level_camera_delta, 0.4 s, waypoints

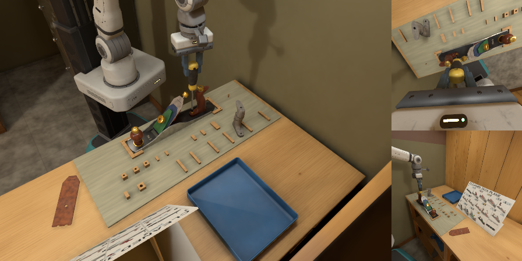R -7 479 668, 0 100 -1, -92 0 -39, 31. Camera 1510, 1 75 66, 100 -1 0

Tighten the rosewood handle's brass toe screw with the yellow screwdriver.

R501501498501503500491
